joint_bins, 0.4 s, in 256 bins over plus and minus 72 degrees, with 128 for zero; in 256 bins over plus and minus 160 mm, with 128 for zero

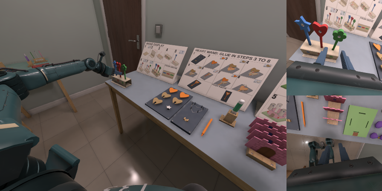R joints 136 61 -108 111 -61 104 -130, 368 -280 230, -1 0 -100, 0 -100 0, 29. L joints 99 73 -104 76 113 -27 -23, 636 483 129, 84 -19 -50, -23 -97 -1, 42. Torso joints 249. Base. Head 25 36. Camera 109 37 412, 73 34 -59, 42 -91 0

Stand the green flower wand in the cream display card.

128 128 128 128 128 128 128 66 148 128 132 127 114 90 143 111 128 128 128 128 128 128
